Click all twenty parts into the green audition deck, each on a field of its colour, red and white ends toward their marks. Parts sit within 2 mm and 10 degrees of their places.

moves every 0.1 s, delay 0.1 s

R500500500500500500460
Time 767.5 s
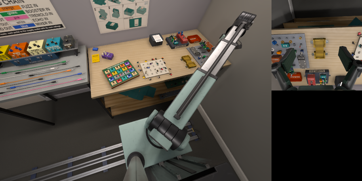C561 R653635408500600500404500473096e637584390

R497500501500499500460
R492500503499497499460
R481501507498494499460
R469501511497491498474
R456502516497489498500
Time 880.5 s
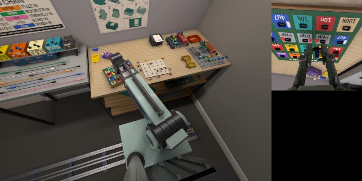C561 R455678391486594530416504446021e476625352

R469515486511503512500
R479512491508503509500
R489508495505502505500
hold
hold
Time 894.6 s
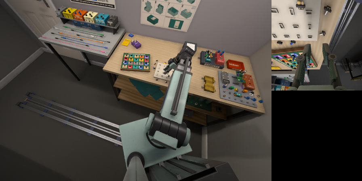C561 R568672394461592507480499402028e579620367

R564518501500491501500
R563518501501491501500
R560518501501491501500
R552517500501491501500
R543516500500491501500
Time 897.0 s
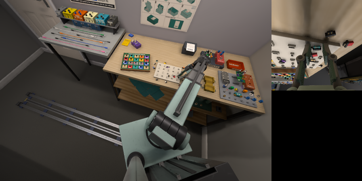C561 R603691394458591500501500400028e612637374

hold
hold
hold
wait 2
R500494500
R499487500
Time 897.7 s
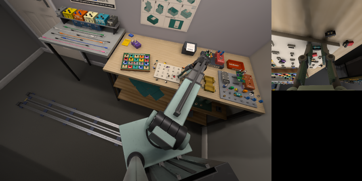C561 R603691394458591500501500400021e612637374

R497474501502498497500
R492465503505495495500
R484461507508492491500
R475463512511489488500
R465471517513487486500
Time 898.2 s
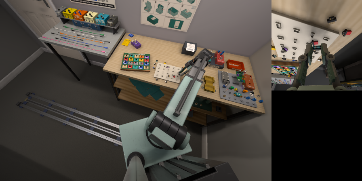C561 R599678396466594504509507401021e604624373

R457479521514486485500
R453488523515486485500
R451494525515486485500
R451498525515486485500
R451499525514486485500
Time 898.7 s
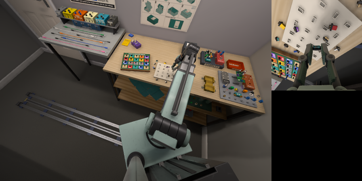C561 R579672406486597519533523408021e578618372

R451500524514486486500
R451500524514486486500
R451500524515486486500
R451500525515486485500
R451501524515486485500
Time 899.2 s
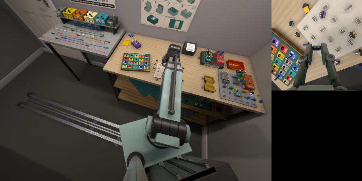C561 R559672417501593537556530423021e553620371

R451501524514486485500
R451501524514486485500
R451501525514486486500
R451501525514486486500
R452501525515486486500
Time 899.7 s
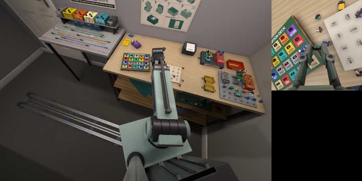C561 R538672427511582556577529443021e532625370

R452501524515486485500
R452502524514486485500
R452502524514486485500
R453505525514486485500
R454510524514485485500
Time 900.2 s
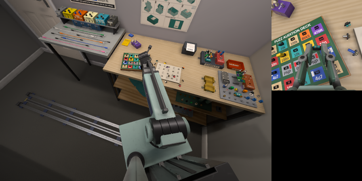C561 R518673438514565574592519466021e514634371

R455516523514485486500
R461521520514486486500
R467524517513486486500
R477521512511488488500
R484516507508491491500
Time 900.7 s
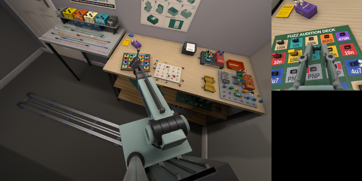C561 R502682446509547588599504488021e503649372

R492509503505495495500
hold
R499501501
hold
hold
hold
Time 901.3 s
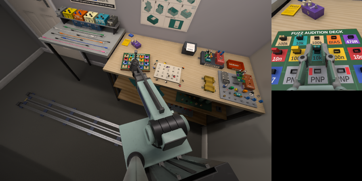C561 R500684447507542590600500492021e502653372

R500503500
R501507500
R500509500
R500510500
R500510500
R500510500
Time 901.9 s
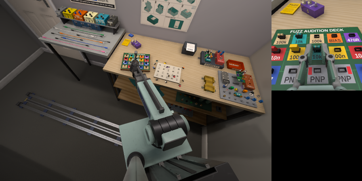C561 R500687447507542590600500492021e502656372

R500508501
R500507501
R500502501
R500498500
R500497500
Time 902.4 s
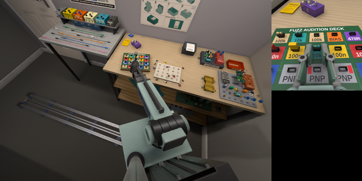C561 R500688447507542591600500492021e502656373

hold
hold
hold
R500499500501500500510
R500500500501500500508
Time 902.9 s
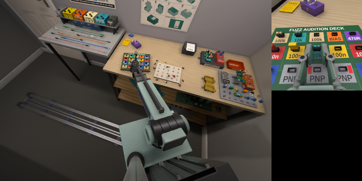C561 R500687447507543590600500492021e502656372

hold
hold
hold
hold
R500497498
R501493495499501500500
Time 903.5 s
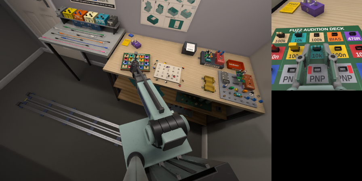C561 R500687447507542590600500492029e502656372

R504485494496502500500
R509478494492503501500
R521478494486504502500
R532482494481505503500
R546488493477506503500
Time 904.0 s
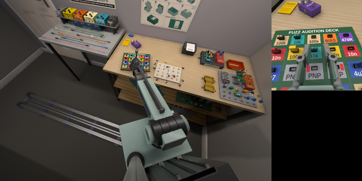C561 R504680445511552585599500488029e506644373

R555493491476506504500
R561496490476507504500
R564498490477507505500
R566498490477508505500
R567499490477509506500
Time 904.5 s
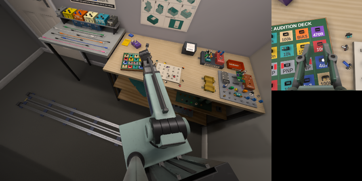C561 R529678441514578561598500478029e525630382

R568498490477509506500
R568499491478510507500
R568499491478510507500
R568499491478510508500
R568499491479511508500
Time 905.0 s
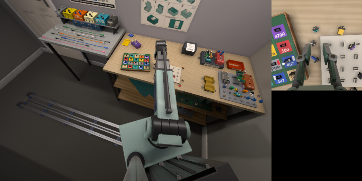C561 R557677437511595531594500465029e551623396

R569499491479512509500
R569500490480512509500
R569500490481512510500
R569501490482513510500
R569502490482514511500
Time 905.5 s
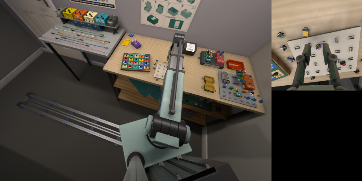C561 R587677433500600501586501449029e582620409

R568507490482514512500
R565513491483514512500
R557519492484514513500
R548523493486514512500
R535520495488512511500
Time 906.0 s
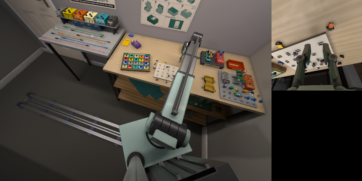C561 R614682429479595478574501432029e616628419

R523515496491509508500
R512508498
R505503499498502502500
hold
hold
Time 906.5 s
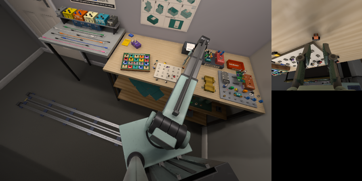C561 R622686427468591472566500425029e627633422

hold
R499510500500501500500
R499520501500503500500
R499524501
R500520500
R500512500
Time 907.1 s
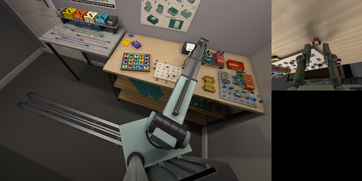C561 R622692428467590473565500424029e627639422

hold
hold
hold
R500500500500500500471
hold
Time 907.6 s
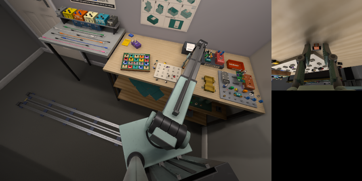C561 R622694428467591473564500423028e627640422

hold
hold
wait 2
R500494500
R499488500
R496476501503498498500
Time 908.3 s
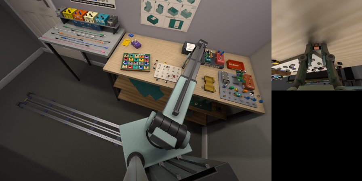C561 R622694428467590473564500423021e627639422

R490468502507497496500
R480466505513494493500
R469470507517493491500
R457479511519492490500
R448487514520492490500
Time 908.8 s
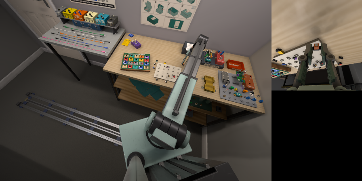C561 R614681429477596485570506428021e613625415

R443494516520491490500
R440498517521491490500
R440500517521491490500
R439500517521492490500
R440500517520492490500
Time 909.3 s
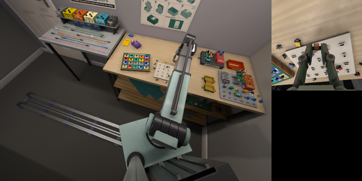C561 R590679436492599512580513441021e583623405

R440500517520491490500
R440500517521491490500
R440501517521491490500
R440501516521491490500
R440501516520491490500
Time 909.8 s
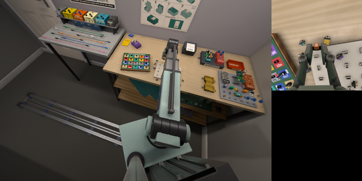C561 R564679444504591540589516456021e555627395

R440501517520491490500
R440501517521491490500
R440502517521491490500
R441502517521491490500
R442502517520491490500
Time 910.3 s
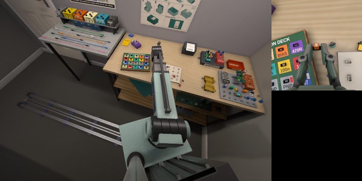C561 R539680451510574566595512473021e531636388

R445503516520491490500
R452506514520491490500
R460509511520491490500
R470510508517493492500
R479509505512494494500
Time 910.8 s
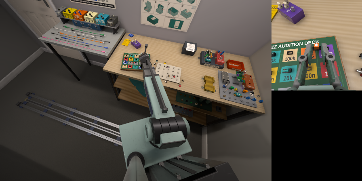C561 R518682457510550586599503487021e516650384

R488505503507496497500
hold
hold
hold
hold
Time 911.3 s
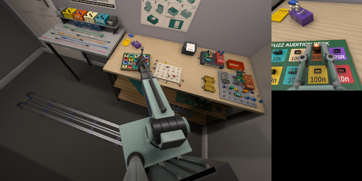C561 R514684458507542590600500492021e514654383

R501503500
R501506500
R501508500
R501509500
R500510500
R500511500
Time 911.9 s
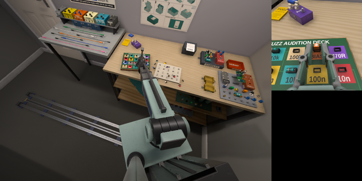C561 R514687458507542590600500492021e514656383

hold
R500507501
R500502500498501500500
R500498500
R500497500
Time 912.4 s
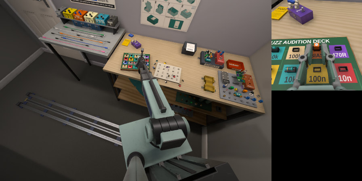C561 R514688458508542590600500492021e514657383

hold
hold
hold
R501498500501500500510
R501500500501500500508
hold
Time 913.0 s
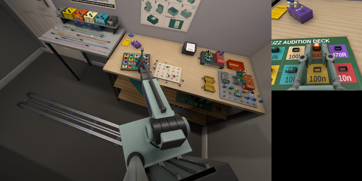C561 R514687458508543590600500492021e514656383

hold
hold
R500500499
R499497496
R500493493
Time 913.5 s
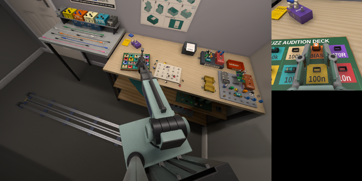C561 R514687458508542590600500491029e514656383

R503488491499502500500
R509485491499505500500
R519487491498509500500
R531491491497512501500
R546496490497514501500
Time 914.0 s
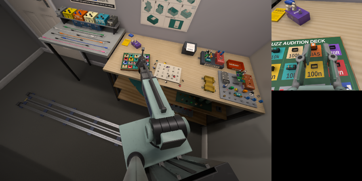C561 R518683455514544589599500485029e515651380

R557498488497514501497
R563499487497514501500
R565499486497514501500
R566500486497515501500
R566500486497515501500
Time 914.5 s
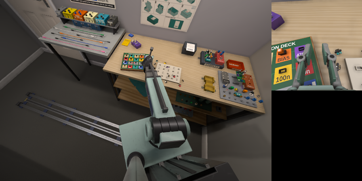C561 R543682449530548582594501465026e528648378

R565502487497515501500
R562505488497515501500
R554510489496515501500
R545514491496514501500
R532514494497512501500
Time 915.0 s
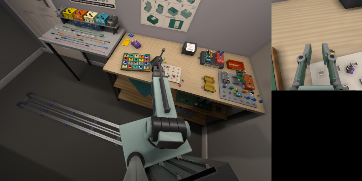C561 R568684444546553572584500446026e542648379

R521511496498509500500
R511506498
hold
hold
hold
